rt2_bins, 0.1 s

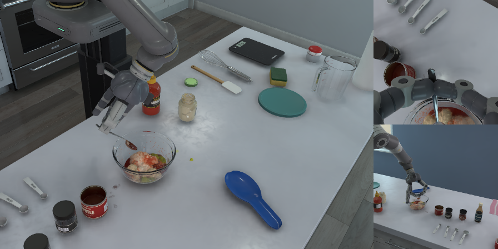R 387 530 163, 58 -21 -79, -69 -64 -33, 0, tips 0 -13 158, 30 100 174, 0 6 160, -30 105 172. Camera 907 1152 831, -64 -44 -63, -60 79 7

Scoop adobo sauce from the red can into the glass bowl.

0 124 131 130 118 116 131 255 128 128 128 128 128 128 128 128 128 128 128 128
